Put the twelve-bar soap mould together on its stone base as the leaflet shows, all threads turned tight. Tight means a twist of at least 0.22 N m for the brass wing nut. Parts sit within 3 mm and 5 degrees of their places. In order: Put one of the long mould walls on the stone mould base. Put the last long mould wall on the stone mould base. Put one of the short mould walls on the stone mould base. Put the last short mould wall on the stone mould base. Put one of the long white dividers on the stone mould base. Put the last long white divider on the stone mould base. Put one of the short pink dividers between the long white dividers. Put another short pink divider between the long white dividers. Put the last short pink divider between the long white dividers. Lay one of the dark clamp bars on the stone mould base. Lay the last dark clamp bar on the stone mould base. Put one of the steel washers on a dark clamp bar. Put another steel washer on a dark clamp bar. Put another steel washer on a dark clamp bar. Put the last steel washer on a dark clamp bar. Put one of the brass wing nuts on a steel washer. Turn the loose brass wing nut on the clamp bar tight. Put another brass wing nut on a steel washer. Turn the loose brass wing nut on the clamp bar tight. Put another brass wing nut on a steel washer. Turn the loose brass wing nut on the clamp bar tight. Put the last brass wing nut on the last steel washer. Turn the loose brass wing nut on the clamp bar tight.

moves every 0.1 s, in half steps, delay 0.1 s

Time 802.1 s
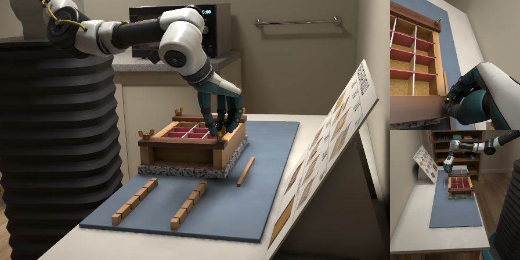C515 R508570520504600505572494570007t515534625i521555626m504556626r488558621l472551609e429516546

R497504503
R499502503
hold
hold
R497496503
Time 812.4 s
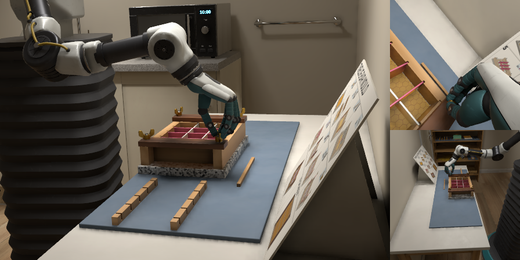C515 R509572522500600500600500506000t516539622i521551624m505557624r487553622l473554610e412530551

R501496502498536501500t504532483
R501498502500542500500i498479489l500499500
R501498502500544500500
R500498500500544500500
R500498500500544500500
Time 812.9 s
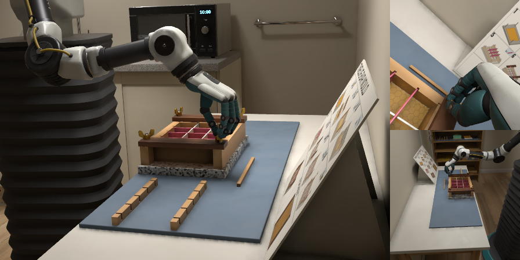C515 R510572522500600500597500474000t515539622i520551625m503557624r488553622l473552610e412534557

R500498500499542503500
R500498500499542503500
R500498500501544502500
R500498500500544500500
R500498500500544500500
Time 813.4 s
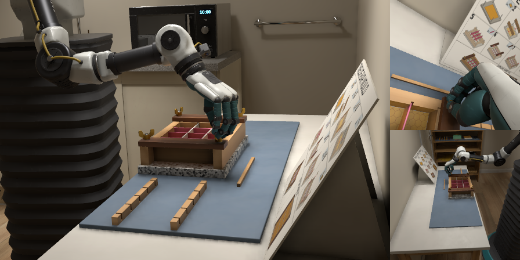C515 R511572522500600500581500442000t515539622i520551625m503557624r488554622l473552610e416537564

R500498500501544502500
R499498498501544502500
R499498498501542502500
R499498498501542502500
R499498498501544502500
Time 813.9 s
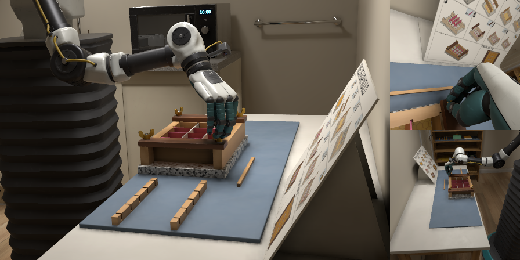C515 R511572521500600500555500417000t514538623i520550624m504557624r487555622l473552610e424537571

R499498498500544500500
R497498499500544500500
R497498499500544500500t507534481i499482490m501491497r501491496
R497498497501544502500
R497498497500544500500
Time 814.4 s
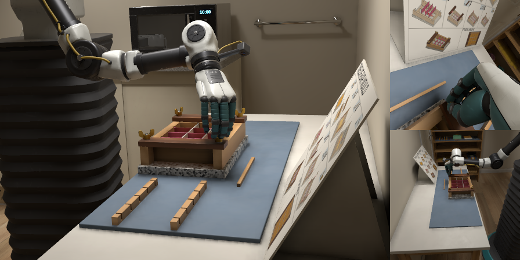C515 R512572520500600500522500402000t513537623i520548624m504557624r487558623l473552610e433534575

R497498499502536499500t508535481i499484491r501489495
R496498500502520499500
Rt510536480i499486492
hold
hold
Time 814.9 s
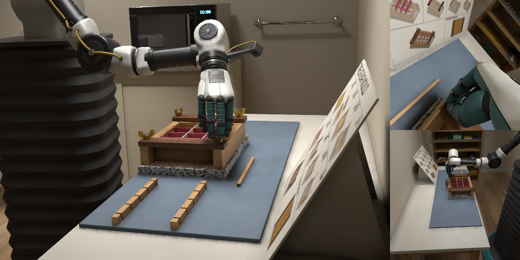C515 R512572520500600500504500400000t512537623i521547623m504557625r487559623l473552610e436532576

Rt505520493i499493497m500496499r501494498
Rt499500500i499500500m500499500r500499500
Rt500498500i500502500m500502500r500502500l500502500
R496500501t500497500i501504500m500505500r500504500l500505500
Rt501494500i501515502m500509501r500505499l500511500
Rt502494500i501514501m500509500r500506498l500509500
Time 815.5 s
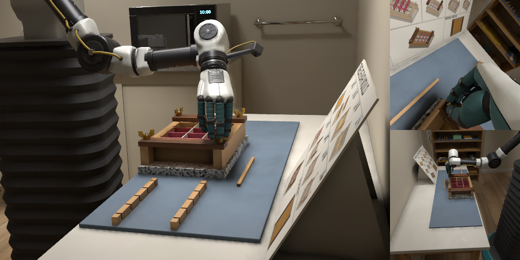C515 R511573519500600500502500400008t512533623i521550623m504561625r487563623l473556610e436532576

Rt502497501i500510501m500502500r500503499l500507500
Rr500500499l500505500
Ri500502501
Rt501501500
Rr500499500
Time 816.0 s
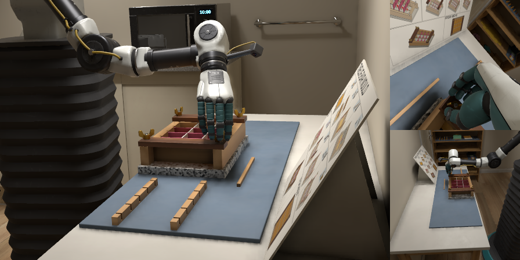C515 R512573520500600500503500400020t515529624i521564626m504564625r487565622l473567610e437532576

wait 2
R497472503t500488500i500512500m500512500r500511500l500511500
R499446503t500480500i500520500m500520500r500515500l499518500
R499420503l500515500
R498408501r500510500
R498402501l501504499
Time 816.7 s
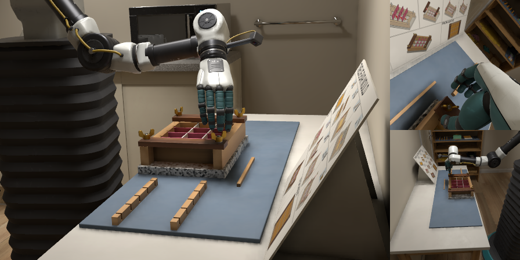C515 R512562520500600500503500400057t515511624i521583626m504583625r487579622l472584610e438530575

R499404503r500504500
R499420503
R499438503
R497464503
hold
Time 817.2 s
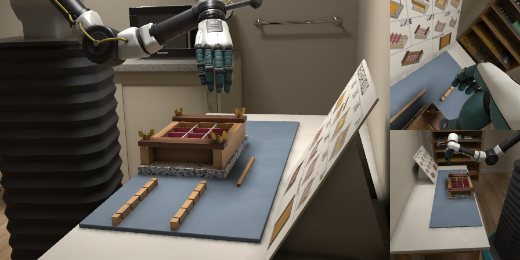C515 R512543520500600500503500400060t515509624i521584626m504584625r487584622l473587609e442526573

hold
hold
hold
hold
hold
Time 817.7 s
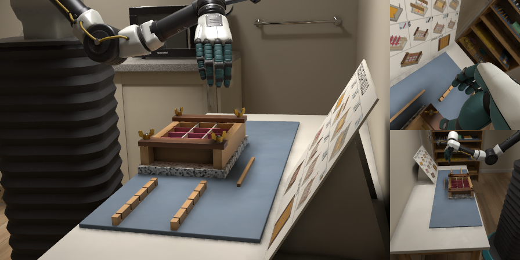C515 R512543520500600500503500400060t515509624i521584626m504584625r487584622l473587609e442526573

hold
hold
hold
hold
hold
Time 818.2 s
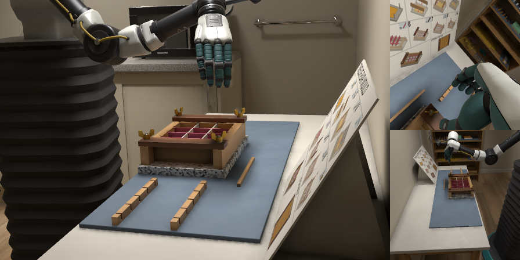C515 R512543520500600500503500400060t515509624i521584626m504584625r487584622l473587609e442526573

done
